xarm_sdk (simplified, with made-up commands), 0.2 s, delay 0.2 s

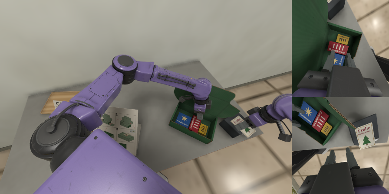R 559 -216 194, -2 12 -99, 81 -58 -9, 36. L 535 -32 152, 5 -32 -94, -98 -19 1, 36. Base. Head 35 54. Camera 110 41 748, 48 33 -81, 57 -82 0
right.set_servo_cartesian([559.3, -215.5, 194.0, -175.1, -5.2, 54.1])
right.set_gripper_position(325)
left.set_servo_cartesian([535.1, -32.4, 151.9, 179.2, -19.2, -78.7])
left.set_gripper_position(323)
base.move(0.0, 0.0, 0.0)
head.move(34.7, 54.4)

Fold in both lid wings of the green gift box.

right.set_servo_cartesian([568.3, -194.3, 235.5, -177.8, -4.8, 73.7])
left.set_servo_cartesian([529.9, 90.2, 218.7, 177.9, -9.4, -68.2])
head.move(34.6, 54.4)
